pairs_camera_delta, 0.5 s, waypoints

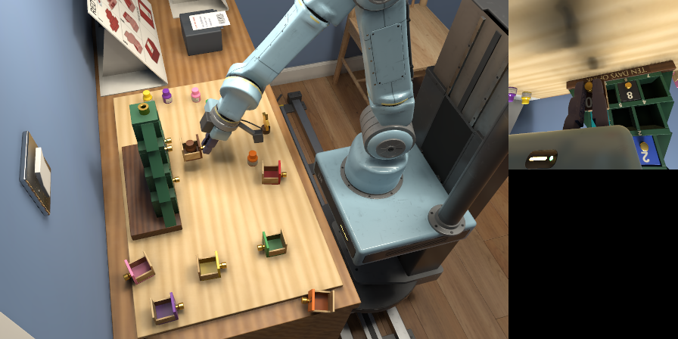R -110 -52 1045, -46 62 64, 21 77 -60, 11. Camera 1678, 0 -61 -79

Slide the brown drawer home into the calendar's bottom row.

position x=-34 y=-9 z=+24 rotation rx=+0.5 ry=+0.0 rz=+0.2 grip=-11
